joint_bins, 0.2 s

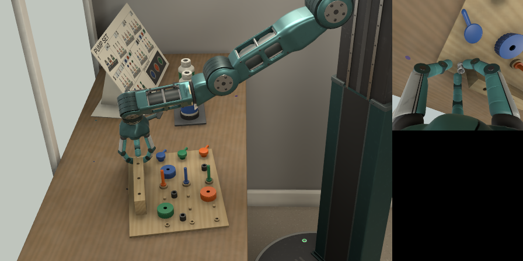R joints 22 53 31 -40 -87 -85, 561 -272 39, 0 0 -100, 41 91 0, 26, tips 0 -21 152, 18 11 152, -18 11 152. Torso joints 733. Base. Camera 1084 1072 1094, -40 -73 -56, -86 51 -5

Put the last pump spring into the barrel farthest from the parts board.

127 128 127 128 128 129 45 128 128 128 128 128 128 128 128 128 128 128 128 128
